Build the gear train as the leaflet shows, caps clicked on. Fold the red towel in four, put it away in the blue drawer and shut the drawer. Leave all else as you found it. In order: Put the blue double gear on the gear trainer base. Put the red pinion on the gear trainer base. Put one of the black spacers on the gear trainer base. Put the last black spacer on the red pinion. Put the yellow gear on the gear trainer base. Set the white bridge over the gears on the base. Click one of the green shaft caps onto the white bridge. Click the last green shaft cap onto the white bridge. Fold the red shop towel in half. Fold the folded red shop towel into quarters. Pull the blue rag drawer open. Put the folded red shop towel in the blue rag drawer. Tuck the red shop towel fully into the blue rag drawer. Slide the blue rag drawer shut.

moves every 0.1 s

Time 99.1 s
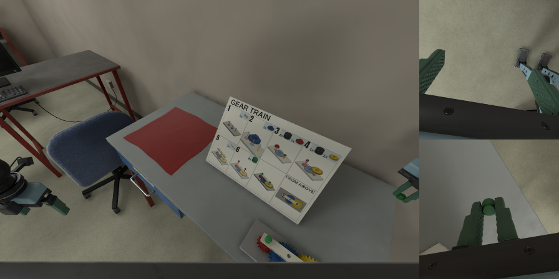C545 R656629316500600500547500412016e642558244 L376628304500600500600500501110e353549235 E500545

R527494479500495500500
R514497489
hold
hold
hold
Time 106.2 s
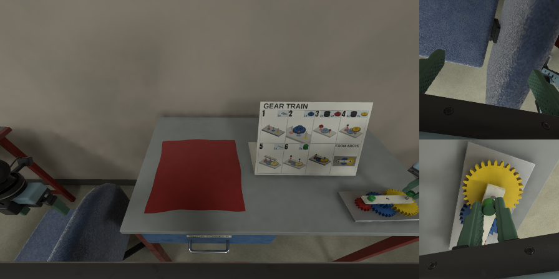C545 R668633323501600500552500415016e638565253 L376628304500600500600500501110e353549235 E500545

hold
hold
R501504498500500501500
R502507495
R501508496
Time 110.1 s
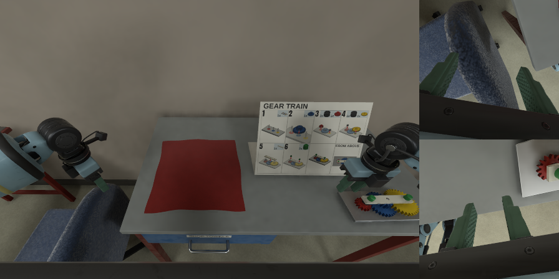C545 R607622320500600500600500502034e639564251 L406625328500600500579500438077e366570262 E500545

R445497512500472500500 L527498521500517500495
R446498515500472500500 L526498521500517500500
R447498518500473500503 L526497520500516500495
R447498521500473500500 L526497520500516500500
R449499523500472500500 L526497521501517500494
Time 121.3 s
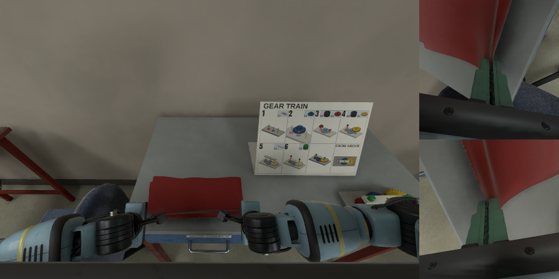C545 R528650311499586550500450586002e604589282 L446648310500586550501550414002e374589256 E500545

L500500500
R500499500
hold
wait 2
R501500500500500500526 L500500500500500500526
hold
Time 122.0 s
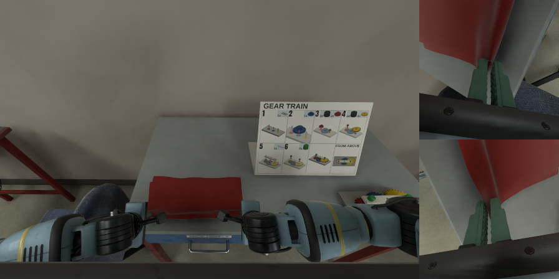C545 R529649311499586550500450586014e604589282 L446648309500587550501550413014e374589256 E500545

hold
hold
hold
hold
R499495498497500500500 L500495498497500500500
R500485493492500499500 L500485493492500500500
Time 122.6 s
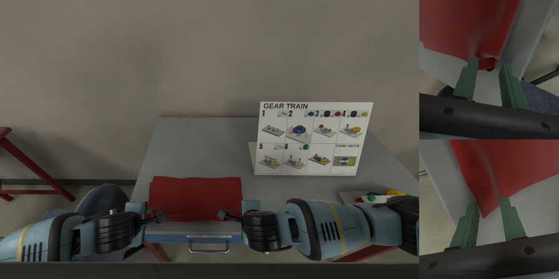C545 R528648310500588548500452588028e604588282 L446646309500588547501547412028e374589257 E500545

R496478495489496498503 L504478491489497500503
R488477503489489497500 L511477493489490498500e511499519
R481481511491482496508 L517481497490483496506
R478487518493478495500 L520487501493478496500
R476491522494476495506 L522492502494476496506
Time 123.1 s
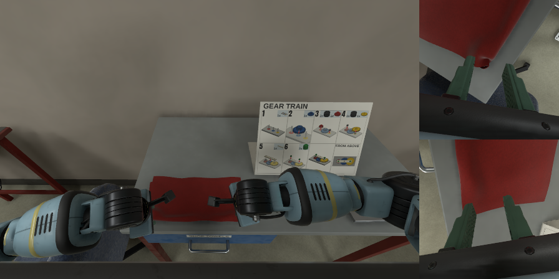C545 R520638315496595532472469591043e599580291 L453637307495595531528531409043e381591265 E500545

R476492523495475496500 L523492503495475496500
R477492522495475496506 L523492503495475496505
R478492521495475495500 L522492503495475495500e530513514
R477491522495475495506 L522492503495475495506e526504518
R477492522495474495500 L522492503495475496500e523496522
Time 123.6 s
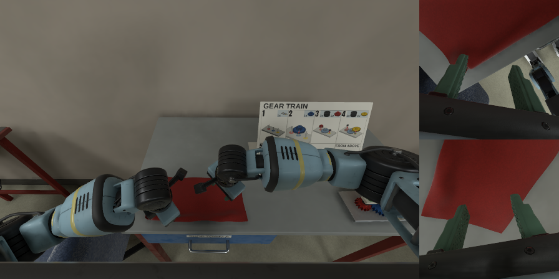C545 R508634327493598519431481570055e587571301 L465632308492598519569519430055e397598274 E500545

R477492522496474496505 L523492503495475496506e521492523
R478492522496475496500 L523492503495475495500e519491521
R478492522495475495506 L523492503495475495505e518490520
R478491522495475495500 L523492503496475495500e517489519
R478492521495475495506 L523492503495475495506e516488518
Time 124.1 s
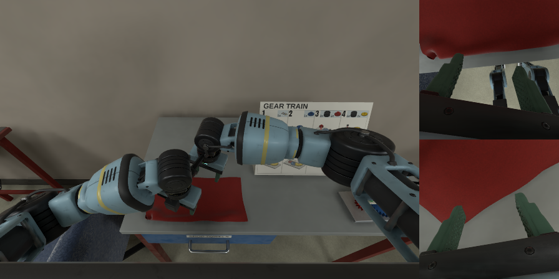C545 R497630338495600508407492536066e570564306 L476629310495600508593508464066e407593286 E500545

R478492521496475496500 L524491503495476495500e516487517
R480494519497478495503 L522491503496478496503e514486515
R484495515498482496500 L518493502496481497500e511487512
R490497510498488497500 L512496501497487498500e507491508
R496498505
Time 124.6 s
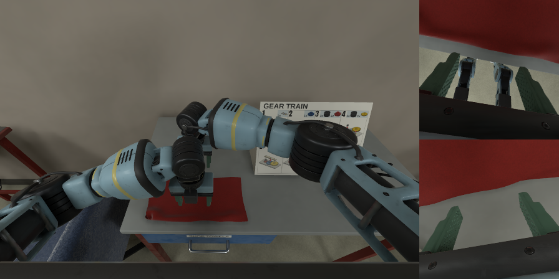C545 R487627347500600499400500499075e552561307 L487625311500600500600500501075e413587293 E500545

hold
L500500500
hold
hold
R499511499 L499511500e496498500
R498523498 L498523500e493497500
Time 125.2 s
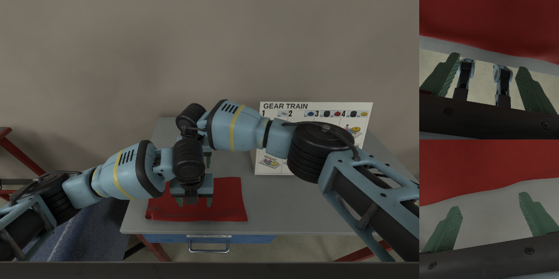C545 R487628347500600500400500500075e551561307 L487627311501600500600499500075e413586293 E500545

R497535496 L496535500e494504495
R497540495501500500500 L495540499501500500500e496512491
R497540496 L496539498e498514490
R498534497 L498534499e500512492
R499525499 L499526500
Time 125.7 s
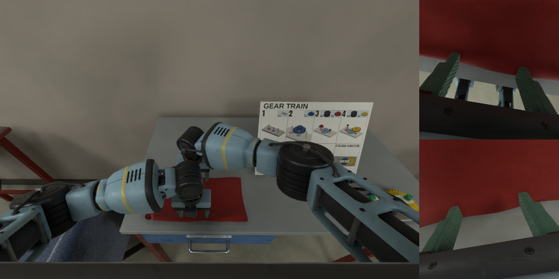C545 R486647345501600500400501500075e546571303 L485646311500600500600500500075e411591289 E500545

R500520499 L500519500
R500510500 L500510500
hold
R500500500
hold
hold
L500500500
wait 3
R500501500
R500502500 L500501500
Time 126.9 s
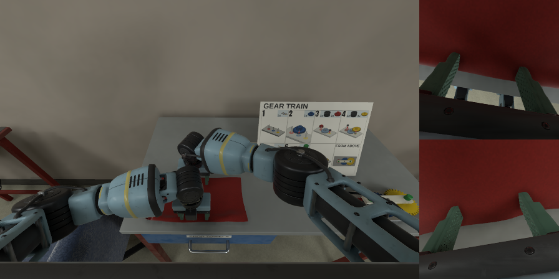C545 R486653345500600501400500500075e544574302 L485651311501600500600499500075e411593288 E500545

R500503500 L500503500
R500504500 L500504500
R500504500500501500490 L500504500500500501490
R500504500500500500490 L500504500500500500490
R500504500500500500490 L500504500500500500490
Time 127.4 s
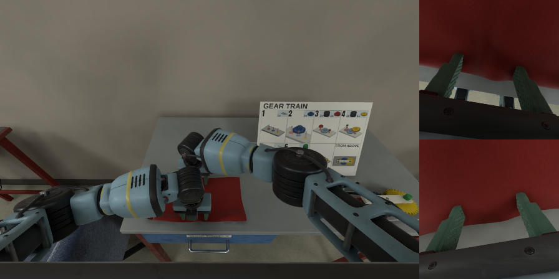C545 R486653345500600501400500500069e544574302 L485652311500600501600500500067e412593288 E500545

R500504500499500500490 L499503500500500500490
R501503500499500500490 L500503500499500500490
R501503500500500500490 L500503500499500500490
R500503500500500500490 L500503500500500500490
R500503500500500500490 L499503500500500500490
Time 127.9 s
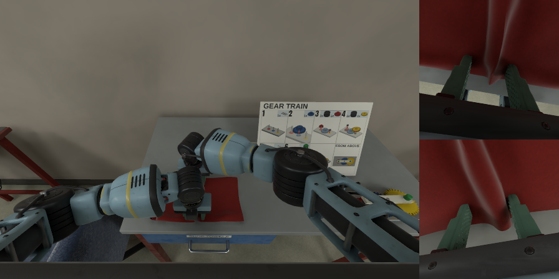C545 R486653345500600501400500500046e544574302 L485652311500600501600500500045e412593288 E500545

R500503500500500500490 L499502500500500500490
R500503500499500500490 L499503500500500500490
R501503500499500500490 L500503500500500500490
R501503500500500500490 L500503500499500500490
R500503500500500500490 L500503500499500500490
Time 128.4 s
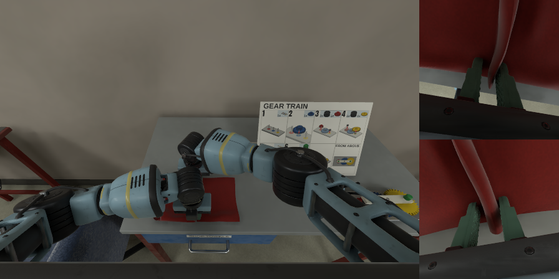C545 R486653345500600501400500500026e544574302 L485652311500600501600500500017e412593288 E500545

R500503500500500500490 L500503500500500500495
R500503500500500500494
hold
hold
R501504500
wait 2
R501502500499500500490 L499501499499500500494
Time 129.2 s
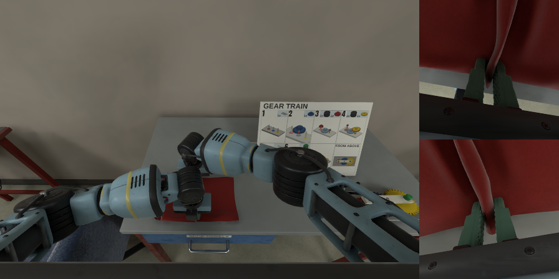C545 R486653345500600501400500500015e544574302 L485652311500600501600500500012e412593288 E500545

R501501500 L499500499499500500494
R501500500500500500494 L499499500
R501498500 L500497500
hold
hold
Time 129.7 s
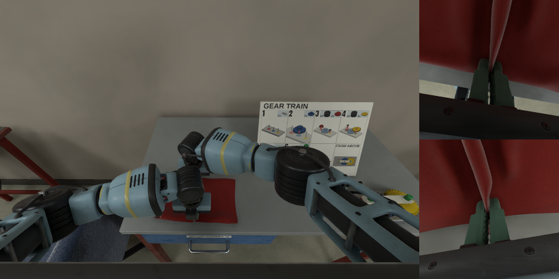C545 R486652345500600501400500500004e545573302 L485650311500600500600500500005e412593288 E500545

hold
hold
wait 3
R500485500 L500485500
R500468500 L500467500
R500451501 L501451501
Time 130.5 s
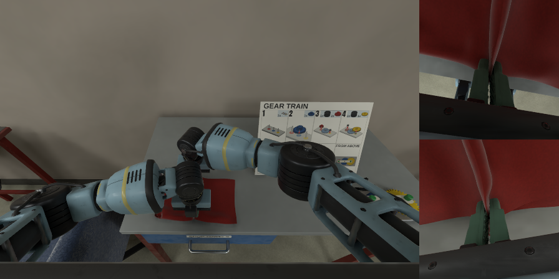C545 R486645345500600501400500500004e548570304 L485643311500600501600500500005e411591289 E500545

R501444501 L501444500
R504442504500504500500 L500443504500503500500e499467519
R508448507501508501500 L498451507501508501500e499460521
R513462509502515503500 L495467511503515503500e499468516
R518476509504522504500 L492481514504522505500
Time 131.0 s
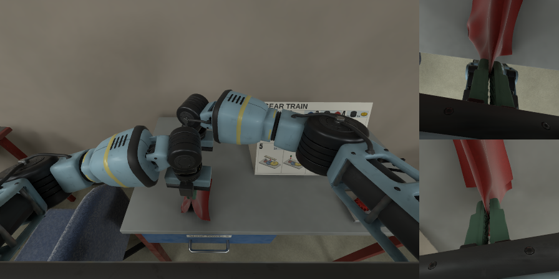C545 R489619348498600503401498512004e557556309 L484618314498600503599502488005e410575298 E500545

R521483510505525505500 L491487518504525505500
R521484511505526505500 L492488521505526505500
R521488511505526505500 L493491524505526505500
R520492511505526505500 L494494526505526505500
R520496510505526505500 L496497528505526505500
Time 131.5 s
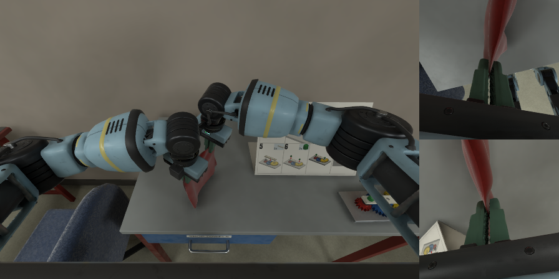C545 R499611352493599514416487552004e571554309 L480612324493599513584513448005e409566301 E500545

R520498510505526505500 L497499530505526505500
R519500509505525505500 L498500531505526504500
R517501508505526505500 L499500531506526504500
R516503506505526505500 L500500532506526505500
R515503506505526505500 L501500533505526505500
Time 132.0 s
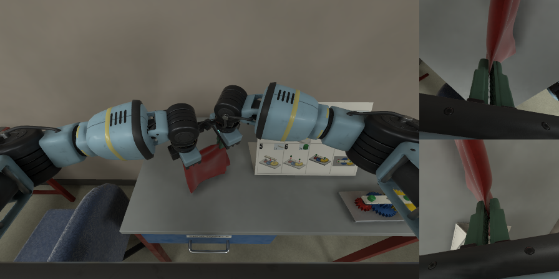C545 R510611357494596528456473585004e581555307 L479611342494596527545527415005e410561303 E500545

R514503506505526505500 L503500534505526505500
R512503505505525505500 L504499534506525505500
R509503504504522504500 L504499529505522504500
R507503503503518503500 L504499523504518503500
R504502502502510502500 L503499513502510501500
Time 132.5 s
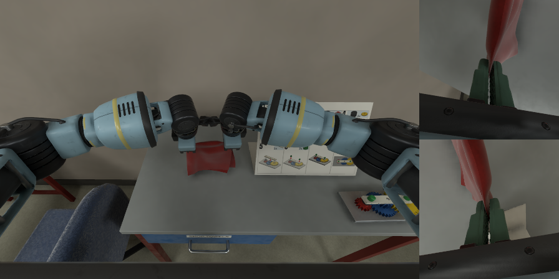C545 R516612360500593537497463593004e584558305 L481611358499593537503537407005e412558304 E500545

L501500504501503500500
hold
L499500500
hold
L500500500
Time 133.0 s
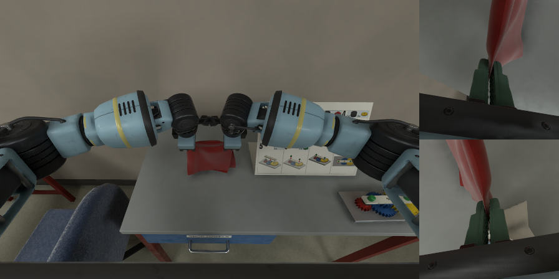C545 R516612360500593537500463593004e584558305 L481611359500593537501537407005e412558304 E500545

hold
hold
R500505486 L500505486
R500510471 L500510471
R500513462 L500513462
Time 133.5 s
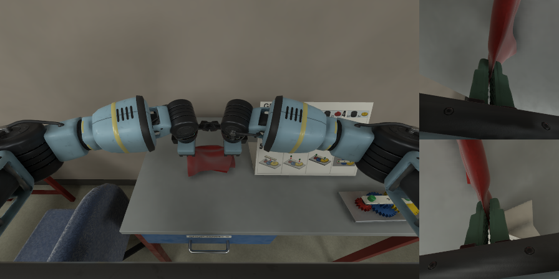C545 R516615354500593537499463593004e586560304 L481613353500593537501537407005e410560303 E500545

R500512459 L500512458
R500514457 L500514456
R500514457 L499514457
R500517458 L500517458
R500520460 L500519459e497512495
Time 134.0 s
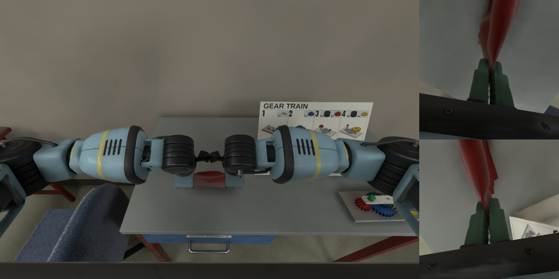C545 R516622331500593538499462593004e592566301 L481621330500592538501538408005e405566299 E500545

R500524462 L500523461
R500526464500501500500 L500527464
R500530467 L500531466
R500533469 L500532468
R500535470 L500534470499501501500
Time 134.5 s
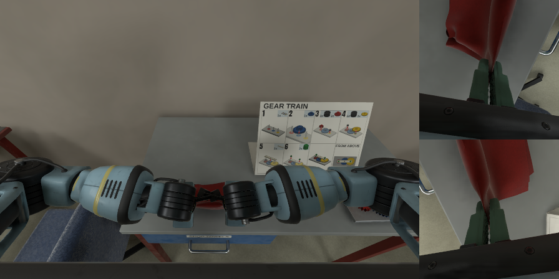C545 R516637312500593538500462593004e592577296 L481636311500593538501538407005e405577295 E500545

R500534472 L499534472
R500525473 L499525473500500500500
R500515475 L500515474
R500506485 L500506484e502505497
R500502495 Le501499500
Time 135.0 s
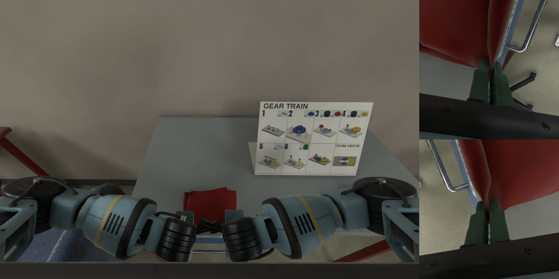C545 R516649299500593538500462593004e590586292 L481647298500593537501537407005e407586291 E500545

R500500500
hold
hold
hold
R500500500500500500523 L500500500500500500524
hold
